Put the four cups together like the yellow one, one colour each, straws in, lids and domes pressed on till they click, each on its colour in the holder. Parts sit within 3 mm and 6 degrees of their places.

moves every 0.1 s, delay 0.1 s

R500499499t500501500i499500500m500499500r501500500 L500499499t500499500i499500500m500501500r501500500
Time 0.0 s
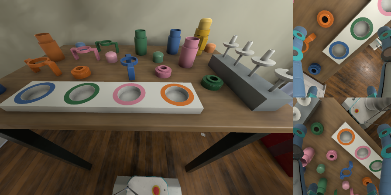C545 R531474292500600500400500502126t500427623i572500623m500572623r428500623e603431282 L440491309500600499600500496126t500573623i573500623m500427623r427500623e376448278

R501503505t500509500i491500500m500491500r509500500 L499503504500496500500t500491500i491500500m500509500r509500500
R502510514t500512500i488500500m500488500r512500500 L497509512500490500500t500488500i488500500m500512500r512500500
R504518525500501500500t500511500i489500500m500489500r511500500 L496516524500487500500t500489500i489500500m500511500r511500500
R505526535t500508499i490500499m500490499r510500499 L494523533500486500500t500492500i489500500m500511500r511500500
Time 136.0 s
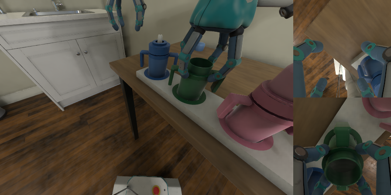C545 R527528298499600500414499450057t500466623i535500623m500536623r465500623e600468291 L485515347500600500578500563077t500546622i545500623m500455623r455500623e429460302

R500499499t500503499i495501499m500494499r505501499 L500488499
R500498499t500499500i501500500m500501500r499500500 L500478499
Rt500498500i502500500m500502500r498500500 L500474499
Rt500497500i503500500m500503500r497500500 L500477499
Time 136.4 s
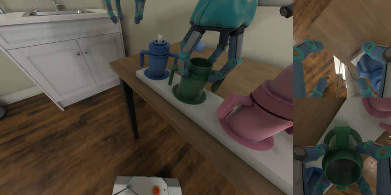C545 R527527298500600500414499450060t500464623i537500623m500538623r463500623e600468291 L485507347500600500578500563077t500546622i545500623m500455623r455500623e429456301

R500498499t500496500i504500500m500504500r496500500 L500486499
R500495499t500491500i508500500m500508500r492500500 L500495499
R501486499m500506500 L500498499
R504477498
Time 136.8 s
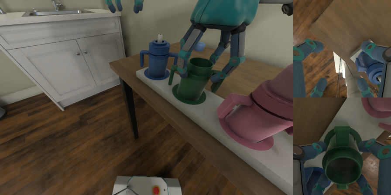C545 R528525298499600500413499450074t500457623i543500623m500544623r457500623e600467291 L485504347500600500578500563077t500546622i545500623m500455623r455500623e429454301

R515470496
R527467493
R539470491
R546476489
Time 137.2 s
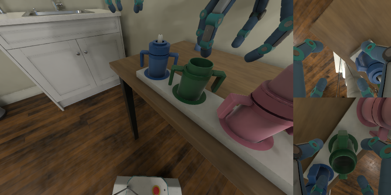C545 R539512296499600500413500450077t500455623i545500623m500545623r455500623e611459285 L485504347500600500578500563077t500546622i545500623m500455623r455500623e429454301

R550482488
R550486489
R550489489e539487455
R548491489e534487453
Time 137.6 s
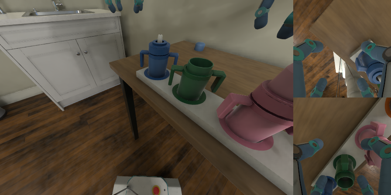C545 R561506292499600500413500450077t500455623i545500623m500545623r455500623e630453267 L485504347500600500578500563077t500546622i545500623m500455623r455500623e429454301

R538494491e526491460
R526496494e515495473
R513498497e507496486
hold
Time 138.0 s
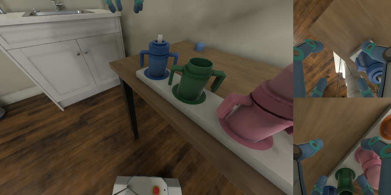C545 R573504289500600500414500450077t500455623i545500623m500545623r455500623e637450254 L485504347500600500578500563077t500546622i545500623m500455623r455500623e429454301

R500498499
hold
hold
B492500497
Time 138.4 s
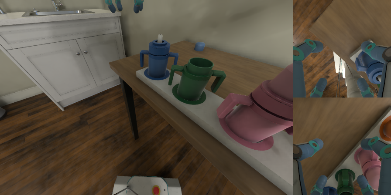C545 R573504289500600500413500450077t500455623i545500623m500545623r455500623e637450254 L485504347500600500578500563077t500546622i545500623m500455623r455500623e429454301

B478500493
B464500488
B454500484
B447500480
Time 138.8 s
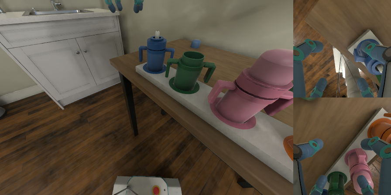C545 R573504289500600500413500450077t500455623i545500623m500545623r455500623e637450257 L485504347500600500578500563077t500546622i545500623m500455623r455500623e429454304

B445500478
L501499499 B447500478
R500499499 B454499479
L500499500 B466498482
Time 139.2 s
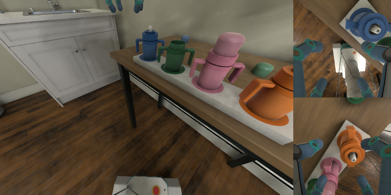C545 R573504289500600500413500450077t500455623i545500623m500545623r455500623e637450254 L485504347500600500578500563077t500546622i545500623m500455623r455500623e429454302

L499500502 B480498483
hold
hold
hold
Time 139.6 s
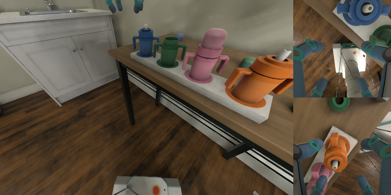C545 R573505289500600500413500450077t500455623i545500623m500545623r455500623e637450253 L485504347500600500578501563077t500546622i545500623m500455623r455500623e429454301

hold
hold
hold
hold
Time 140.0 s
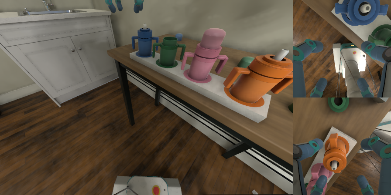C545 R573504289500600500413500450077t500455623i545500623m500545623r455500623e637450254 L485504347500600500578500563077t500546622i545500623m500455623r455500623e429454301

hold
hold
R509500497500504500500t500502500i497500500m500497500r503500500 L491498501 B500500500
R520503495500507500500t500507500i490500500m500490500r510500500 L479499504
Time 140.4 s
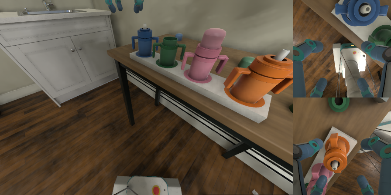C545 R575505289500600500412500452077t500455623i545500623m500545623r455500623e638449252 L484504347500600500578500563077t500546622i545500623m500455623r455500623e428454301

R531505491500508500500t500503500i496500500m500497500r503500500 L467499507
R539506489500509500500t500508500i489500499m500489499r511500499 L459498508
R544507488500509500500t500499500i502500500m500502500r498500500 L455498509
R545508488500508500500 L457498509
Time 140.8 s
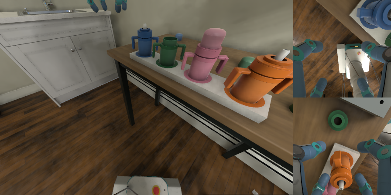C545 R591508285500600499407499464062t500461623i536500623m500537623r463500623e643446234 L467504351500600500578500563077t500546622i545500623m500455623r455500623e416454300

R546508488501508500500 L466498507
R546508489501509500500 L477498505
R546508489500509500500 L489499502
R542507489500508500500
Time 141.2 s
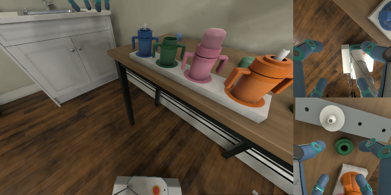C545 R612512280499600500403499476069t500458623i541500623m500541623r459500623e643439217 L456504354500600500578500563077t500546622i545500623m500455623r455500623e410454298

R532505491500508499500 L500499499
R522503494500508499500
R511500498500505500500
R503499499
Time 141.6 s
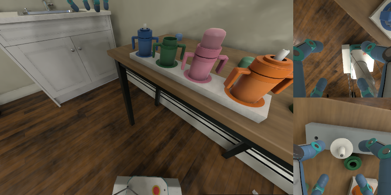C545 R622514278500600500401500487070t500458623i541500623m500541623r459500623e642437211 L456504354500600500578500563077t500546622i545500623m500455623r455500623e410454298

R500499499
hold
Rt500504500i496500500m500496500r504500500
R499502499t500512500i488500500m500488500r512500500
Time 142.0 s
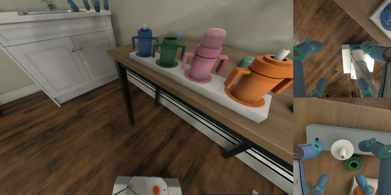C545 R623514278500600500401500487069t500459623i541500623m500541623r459500623e642437211 L456504354500600500578500563077t500546622i545500623m500455623r455500623e410454298

R499506500
R499510500t500511500i488500500m500488500r512500500
R499512500t500511500i488500500m500488500r512500500
R499512499t500511500i488500500m500488500r512500500
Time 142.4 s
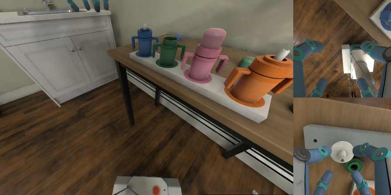C545 R622519278500600500401500487042t500473623i527500623m500527623r473500623e642438213 L456504354500600500578500563077t500546622i545500623m500455623r455500623e410454298

R500511499t500511500i488500500m500488500r512500500
R500509500t500511500i488500500m500488500r512500500
R500505500i493500500m500493500r507500500
R500502499t500504498i493500497m500493497r507500497
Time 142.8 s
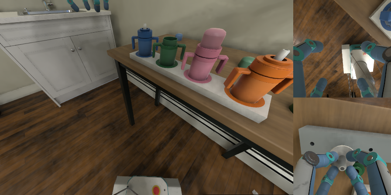C545 R622523278500600500401499487016t500486623i515500624m500515623r485500624e643439214 L456504354500600500578500563077t500546622i545500623m500455623r455500623e410454298

Rt500502501i496500500m500496500r504500500
Rt500502499i496500498m500496498r505500498
Rt500507497i490500495m500490495r511500495
R500497500t500512493i483500489m500483489r517500489
